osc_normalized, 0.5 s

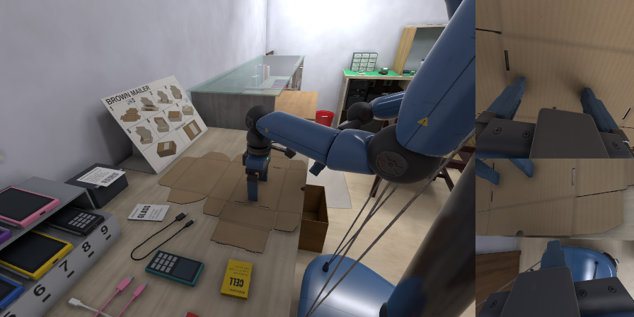R 270 -96 845, 46 41 -79, 26 -91 -32, 0. L 427 36 835, 0 0 -100, 0 -100 0, 94. Base. Camera 266 567 1266, 34 -79 -51, -93 -37 -3

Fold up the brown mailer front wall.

[-0.001, 0.001, -0.236, 0.000, 0.000, 0.000, 0.99, -0.005, -0.005, -0.022, 0.000, 0.000, 0.000, -1.00, 0.000, 0.000, 0.000]
